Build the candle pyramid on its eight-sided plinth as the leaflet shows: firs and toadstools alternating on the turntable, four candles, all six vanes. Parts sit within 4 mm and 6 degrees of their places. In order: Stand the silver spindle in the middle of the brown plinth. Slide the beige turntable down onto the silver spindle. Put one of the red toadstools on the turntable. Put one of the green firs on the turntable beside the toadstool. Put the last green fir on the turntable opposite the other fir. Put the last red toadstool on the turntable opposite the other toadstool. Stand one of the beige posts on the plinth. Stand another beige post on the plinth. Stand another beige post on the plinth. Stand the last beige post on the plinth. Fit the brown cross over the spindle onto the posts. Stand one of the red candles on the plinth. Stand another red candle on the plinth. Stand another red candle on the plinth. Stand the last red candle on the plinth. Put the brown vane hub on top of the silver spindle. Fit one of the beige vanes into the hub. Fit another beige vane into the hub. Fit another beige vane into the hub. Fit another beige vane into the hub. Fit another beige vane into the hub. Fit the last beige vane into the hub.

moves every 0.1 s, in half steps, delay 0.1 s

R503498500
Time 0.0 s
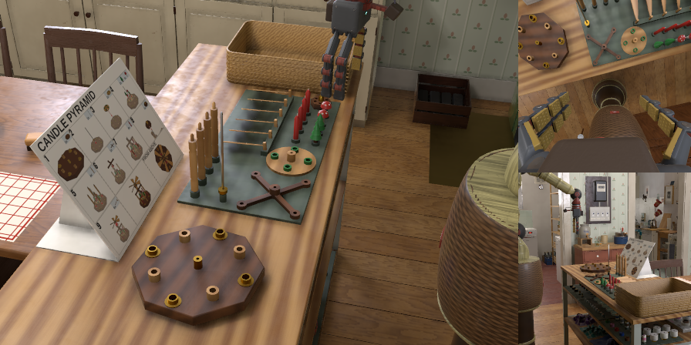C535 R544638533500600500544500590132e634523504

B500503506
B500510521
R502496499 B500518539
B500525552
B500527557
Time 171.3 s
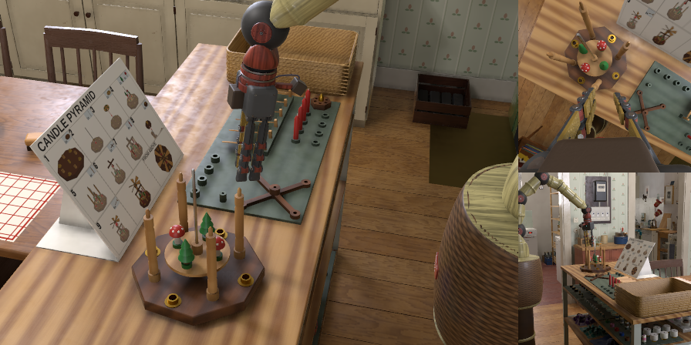C535 R494665499488599496470500595038e590538492

R539542602501532492500
R539546602503534493500
R538548601503534493500
R537552599501532494500
R536560595501530494500
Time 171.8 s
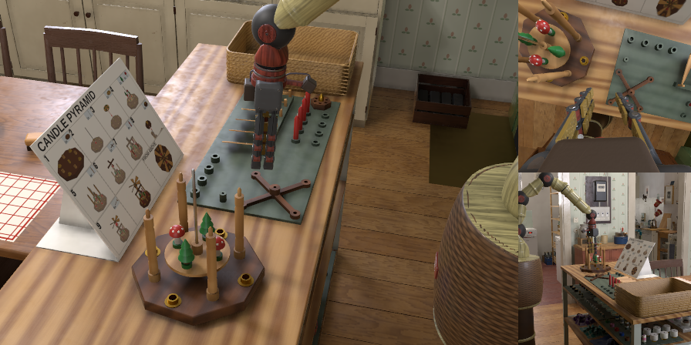C535 R504676528495600499502501600046e586543502

R533574584501526494500
R527584569501522494500
R519584548502516496500
R511576526502510499500
R505556511
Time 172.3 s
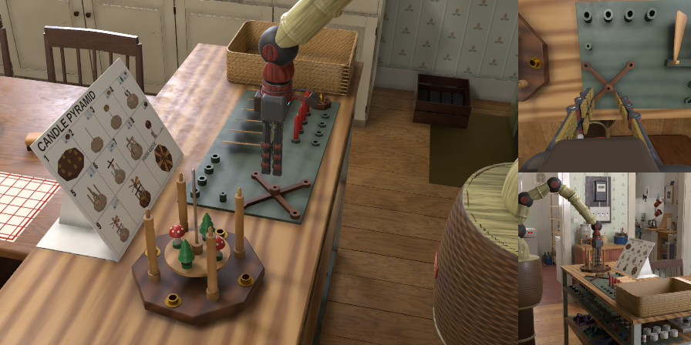C535 R511697548500600499524501597046e578553516

R504538502
R503520498
R503510498
hold
hold
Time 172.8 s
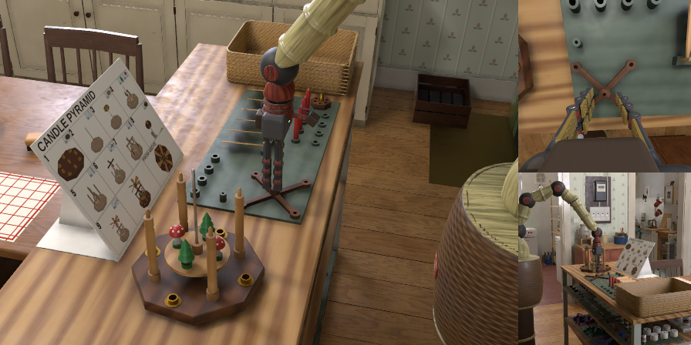C535 R511707550500600500526501597046e574559519

hold
hold
hold
R500496497
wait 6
R503506498
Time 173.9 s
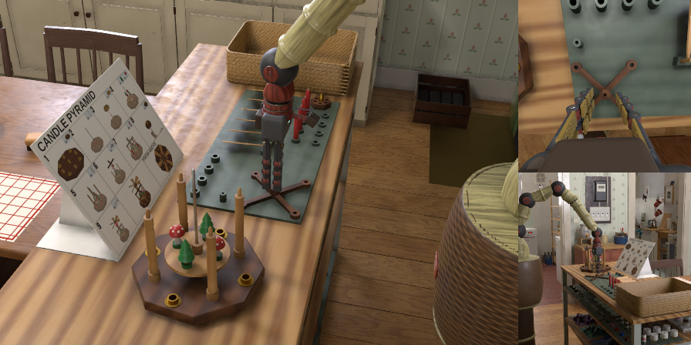C535 R511707550500600500526500597046e574559518

R504518499
R504526499
R503526500500502500500
R503520500
R502510499
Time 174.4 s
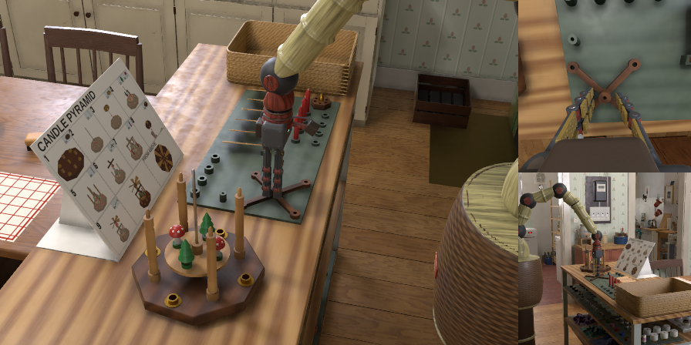C535 R512713550500600499527501596046e572562520

R502500499
hold
R502496499500500500460
R502498499500500500460
R502498499500500500460
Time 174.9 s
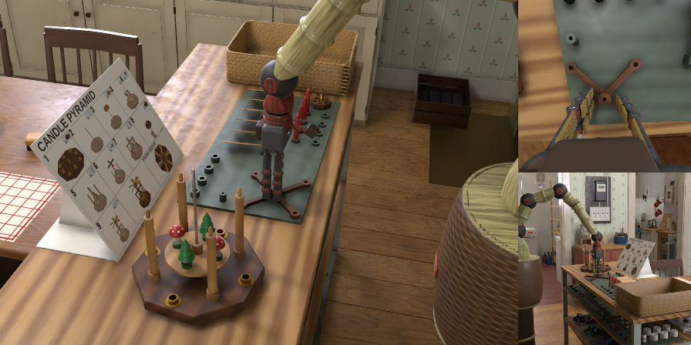C535 R512714550500600500527500596046e571563520

hold
R502496499501500502460
hold
hold
hold
